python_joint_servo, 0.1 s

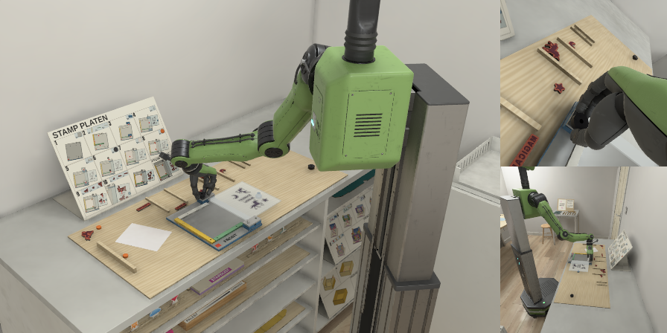R joints 12 31 64 -99 121, 365 -507 50, 1 1 -100, -69 -72 -1, 27, tips 16 26 124, 24 67 125, 6 69 125, -11 43 56. Torso joints 856. Base. Camera 424 1130 1067, -11 -87 -49, -99 12 2
arm.servo_j([0.217, 0.545, 1.115, -1.728, 2.105])
arm.gripper.move(0.027)
arm.move_thumb(0.016, 0.026, 0.124)
arm.move_index(0.024, 0.067, 0.125)
arm.move_middle(0.006, 0.069, 0.125)
arm.move_ring(-0.011, 0.043, 0.056)
torso.move(0.856)
base.move(0.000, 0.000, 0.000)

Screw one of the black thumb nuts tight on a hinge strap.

arm.servo_j([0.046, 0.585, 1.328, -1.562, 1.834])
arm.gripper.move(0.028)
arm.move_thumb(0.016, 0.025, 0.124)
arm.move_middle(0.006, 0.068, 0.125)
arm.move_ring(-0.011, 0.041, 0.061)
base.move(0.000, 0.000, 0.001)
